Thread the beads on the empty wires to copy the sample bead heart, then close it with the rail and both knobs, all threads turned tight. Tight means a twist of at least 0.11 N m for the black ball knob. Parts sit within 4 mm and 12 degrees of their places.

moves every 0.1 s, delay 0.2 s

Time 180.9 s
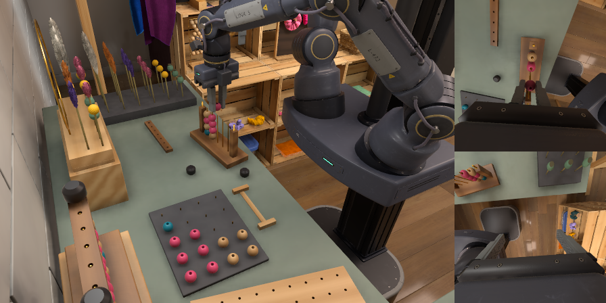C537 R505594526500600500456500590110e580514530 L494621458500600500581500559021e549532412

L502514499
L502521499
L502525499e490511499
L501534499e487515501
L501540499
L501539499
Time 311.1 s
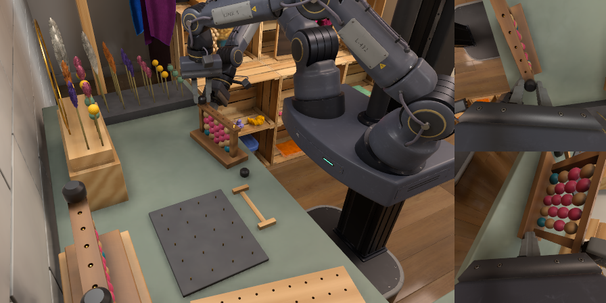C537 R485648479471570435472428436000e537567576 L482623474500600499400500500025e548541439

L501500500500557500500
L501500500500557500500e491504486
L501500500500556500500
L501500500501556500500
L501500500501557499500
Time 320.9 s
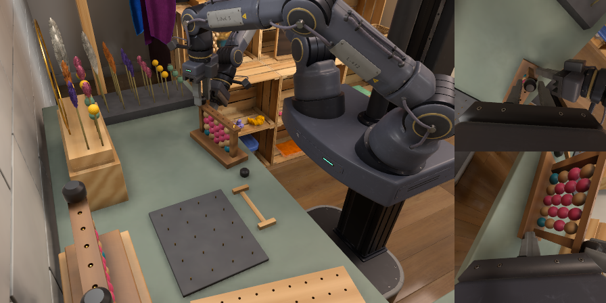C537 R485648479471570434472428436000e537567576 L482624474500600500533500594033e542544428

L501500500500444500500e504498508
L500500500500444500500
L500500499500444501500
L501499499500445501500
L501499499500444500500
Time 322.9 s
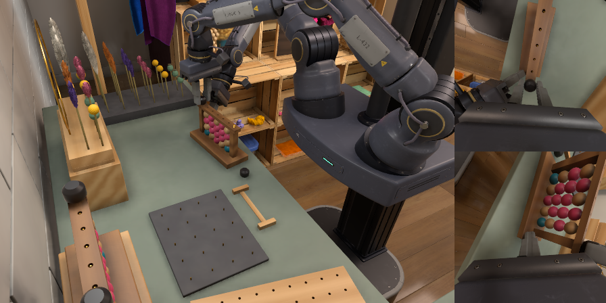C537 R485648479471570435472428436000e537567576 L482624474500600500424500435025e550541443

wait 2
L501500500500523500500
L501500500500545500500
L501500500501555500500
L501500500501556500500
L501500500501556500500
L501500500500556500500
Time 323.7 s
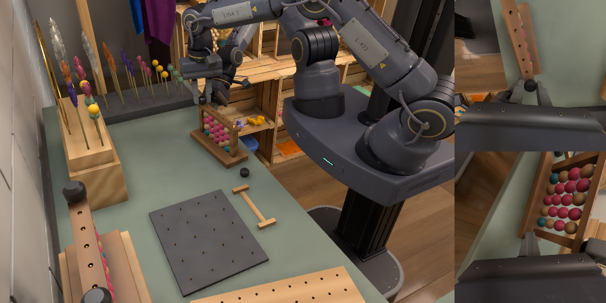C537 R485648479471570435472428436000e537567576 L482624474500600500401500490025e548541438

L501500500500556500500
L501500500500556500500
L501500500500557499500
L501500500500556499500e491506486
L501500500501556500500
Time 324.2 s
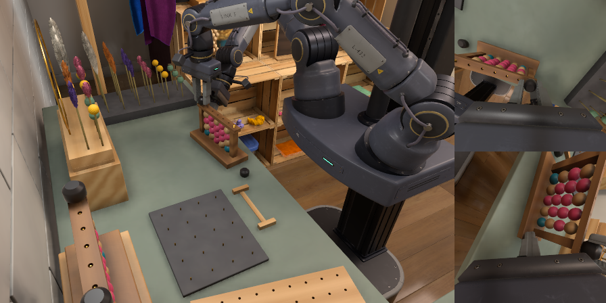C537 R485648479471570435472428436000e537567576 L482624474500600500438500579025e545542433

L501500500501556500500
L501500500500557500500
L501500500500557500500
L501500500500556500500
L501500500500557500500
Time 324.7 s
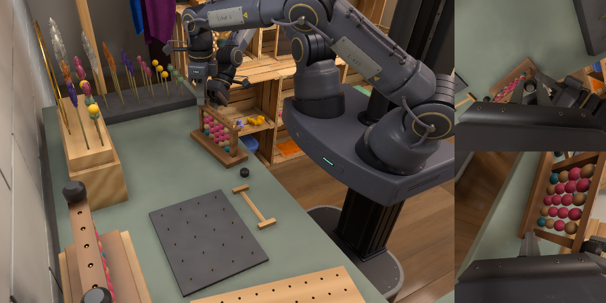C537 R485648479471570435472428436000e537567576 L482624474500600500534500594025e541545427

L501500500500556500500
L501500500500556500500
L501500500500556500500
L501500500500556500500
L501500500500556500500
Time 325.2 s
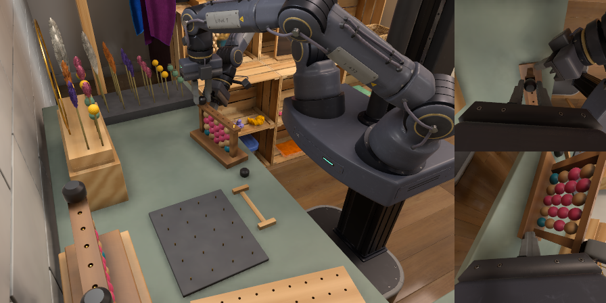C537 R485648479471570435472428436000e537567576 L482624474500600500598500521025e538548422

L501500500500552500510
L501500500500534500508
hold
hold
L501499499500497500500
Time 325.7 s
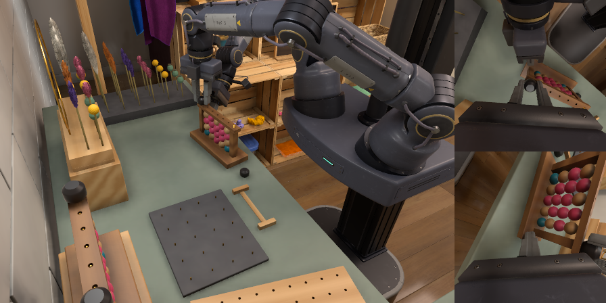C537 R485648479471570434472428436000e537567576 L482624474500600500583500444035e537550420

L501499499500478500500
L501499499500457500500e502498503
L501499499501446500500
L501499499501444500500
L501499500500443500500
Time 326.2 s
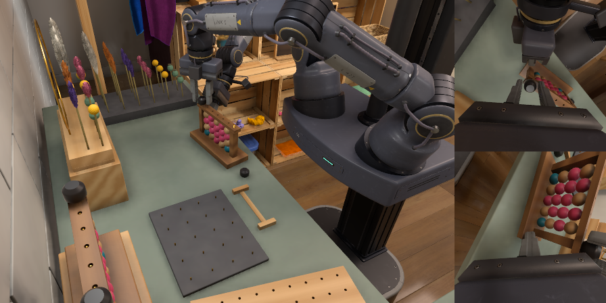C537 R485648479471570434472428436000e537567576 L482624474500600500598500480033e538549421

L501499500500443500500
L501500499500444500500
L501500499500444500500
L501500500500443500500
L501499500500444500500
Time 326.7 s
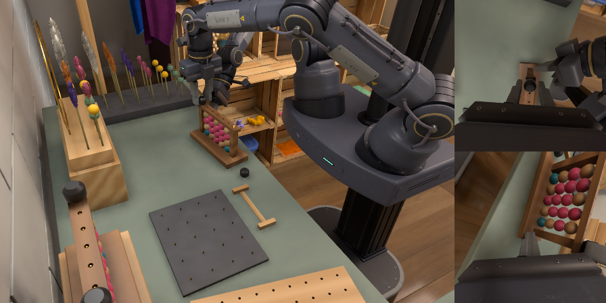C537 R485648479471570434472428436000e537567576 L482624474500600500568500573033e541545426

L501499499500443500500
L500499499500444500500
L501499499500444500500
L501499500500443500500
L501499500500442500500
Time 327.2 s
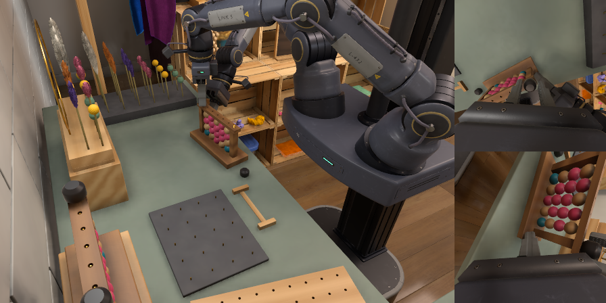C537 R485648479471570434472428436000e537567576 L482624474500600500475500597033e544543431

L501500500500443500500
L501500499500444501500e505498508
L501500499500444501500
L501499499500444500500
L501499500500445500500
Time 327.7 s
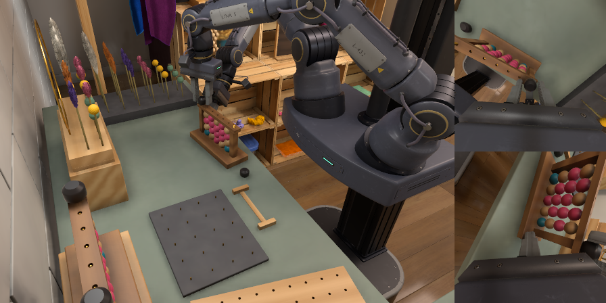C537 R485648479471570434472428436000e537567576 L482624474500600500404500529033e547541436

L500500499500443500500
L501500500500447500500
L501499499500466500500
hold
L500499499500498500500
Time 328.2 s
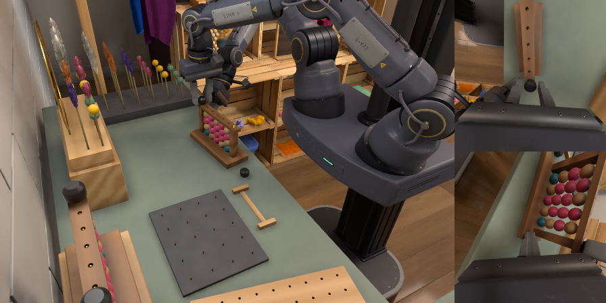C537 R485648479471570434472428436000e537567576 L482624474500600500421500439033e550541442

L501500500500500500485
hold
hold
hold
hold
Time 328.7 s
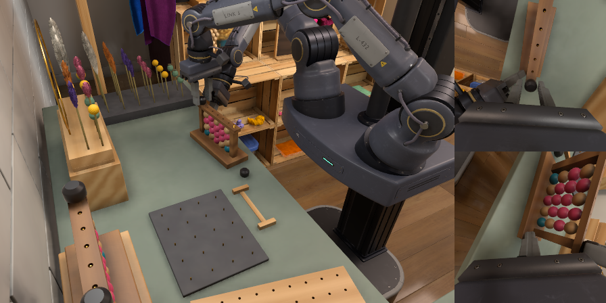C537 R485648479471570434472428436000e537567576 L482624474500600500424500435025e550541442

hold
L501499500500523500492
L501499500500545500500
L501499499501557500500
L501499499501556500500
L501499500501557500500
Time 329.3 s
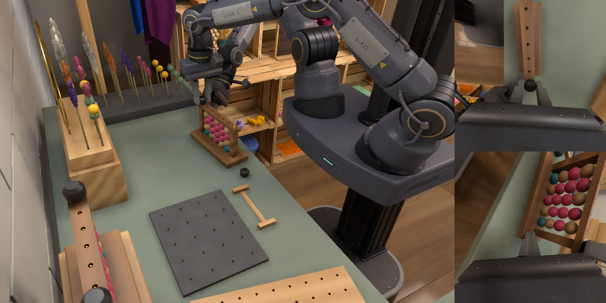C537 R485648479471570435472428436000e537567576 L482624474500600499405500470025e548541439

L501499500500557500500
L501499500500556500500
L501499500500558500500
L501499500501558500500
L501499500501556500500
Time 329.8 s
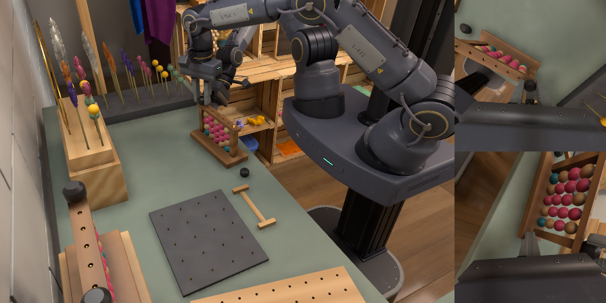C537 R485648479471570435472428436000e537567576 L482624474500600500425500566025e545542433

L501499500500557500500
L501499500500557500500
L501499500500557500500
L501499500501557500500
L501499500500556500500e492508488
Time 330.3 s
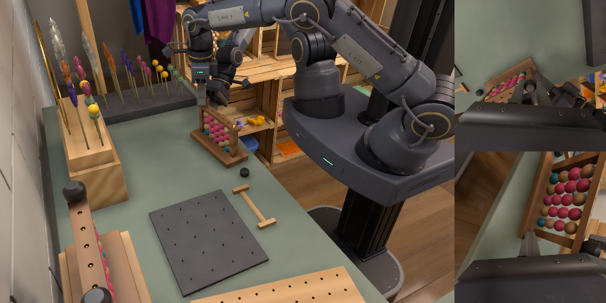C537 R485648479471570435472428436000e537567576 L482624474500600500517500598024e542544428

L501499500500557500500
L501499500500554500500
L501500499500551500500
L502500499500546500500
L502500499500543499500
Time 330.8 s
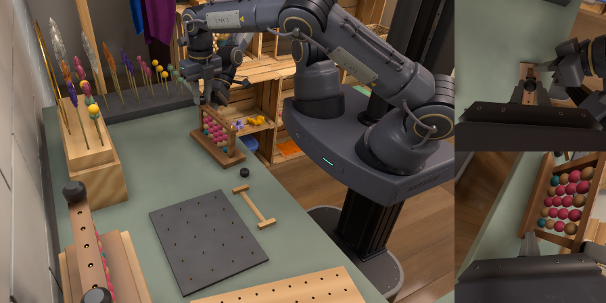C537 R485648479471570434472428436000e537567576 L482624475500600500591500541025e539547423

L502500500500537499500
L502500500500531500500
L502500500500527500500
L502500499500524500500
L503500499500521499500
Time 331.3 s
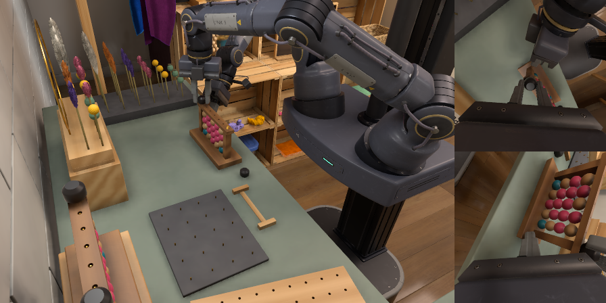C537 R486648479471570435472429436000e537567576 L482624474500600500597500476025e537549421

L503500499500517499500
R500504499 L503500499499513499500
L503501499499509500500
L503501500500507500500
L503501499500505499517
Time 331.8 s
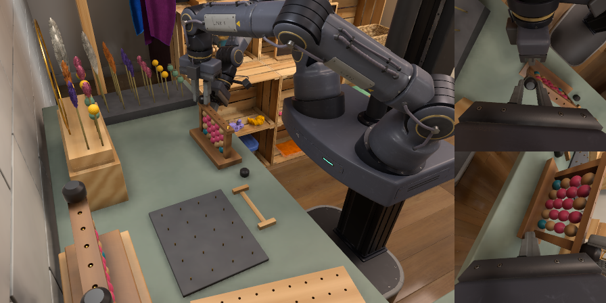C537 R486648479471570435472429436000e537567576 L482624474500600500586500449025e537550420

hold
hold
hold
hold
hold
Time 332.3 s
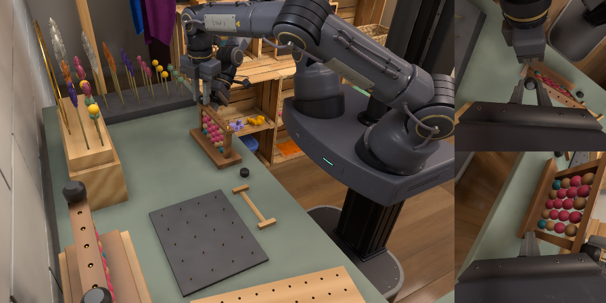C537 R485648479471570435472429436000e537567575 L482624474500600500583500444036e537550419

hold
L501499500
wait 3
L501486499
L502473497500499500500
L507475489500493500500
